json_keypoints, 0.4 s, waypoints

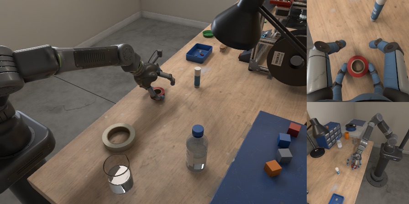R 510 -355 39, 57 -23 -79, -78 -45 -43, 84, tips 0 -50 147, 47 0 147, 2 50 147, -50 -1 147. Camera -137 -829 632, 59 48 -64, 58 -81 -8
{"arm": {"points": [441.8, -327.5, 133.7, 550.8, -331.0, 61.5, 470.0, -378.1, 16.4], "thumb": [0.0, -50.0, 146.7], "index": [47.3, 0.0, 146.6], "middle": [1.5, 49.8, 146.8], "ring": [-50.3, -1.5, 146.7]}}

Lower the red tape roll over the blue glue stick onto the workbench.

{"arm": {"points": [442.5, -328.3, 139.7, 551.3, -331.8, 67.5, 470.9, -378.8, 22.5], "index": [50.1, 0.0, 146.6], "middle": [-0.6, 50.0, 146.8], "ring": [-49.9, 0.9, 146.8]}}
